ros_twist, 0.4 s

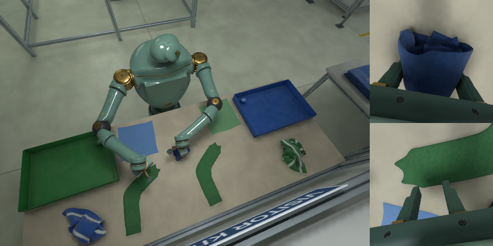R 602 -276 68, 0 1 -100, 48 -88 -1, 38. L 543 -30 14, 0 0 -100, -100 1 0, 75. Base. Camera 857 -163 1094, -42 19 -89, 34 94 4

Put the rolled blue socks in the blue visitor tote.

right_twist: {linear: {x: 0.000, y: 0.000, z: 0.000}, angular: {x: 0.00, y: 0.00, z: 0.00}}
right_gripper: {position: 0.038}
left_twist: {linear: {x: 0.000, y: 0.002, z: -0.001}, angular: {x: 0.00, y: 0.01, z: 0.00}}
left_gripper: {position: 0.069}
cmd_vel: {linear: {x: 0.000, y: 0.000}, angular: {z: 0.000}}
